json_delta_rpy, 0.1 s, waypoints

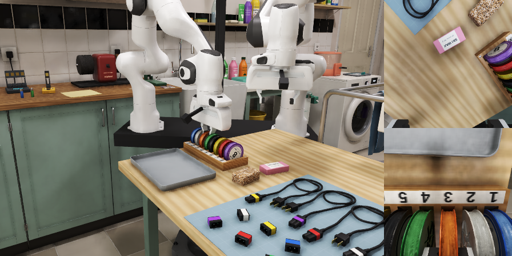R 514 -8 73, 0 0 -100, -77 -64 0, 17. L 573 211 211, 0 0 -100, 0 -100 0, 80. Camera 1599 58 410, -95 -11 -28, -12 99 1

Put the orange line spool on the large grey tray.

{"right": {"position": {"x": -1.3, "y": -0.6, "z": -0.1}, "rotation": {"roll": 0.1, "pitch": 0.0, "yaw": 0.1}, "grip": 0.10}}
